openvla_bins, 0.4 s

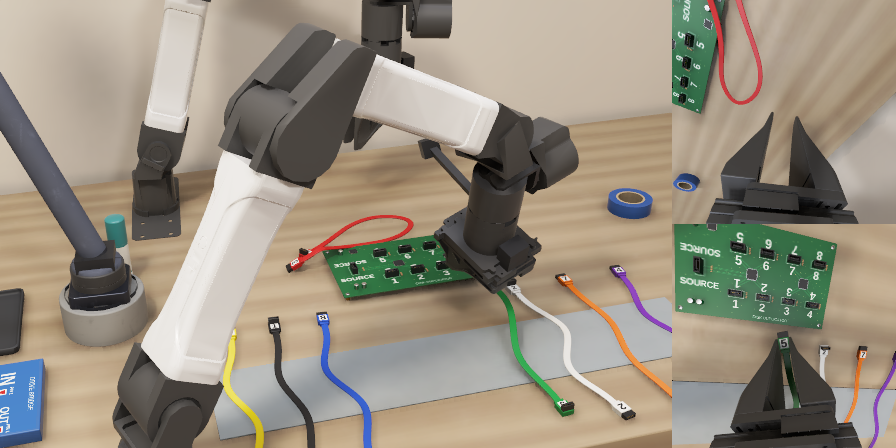R 148 42 1126, 1 63 78, 82 -45 36, 13. L 24 -123 1318, -1 88 47, -51 -41 76, 26. Camera 630, -2 -88 -48

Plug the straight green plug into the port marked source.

111 118 133 105 120 78 10 129 128 128 128 127 126 88
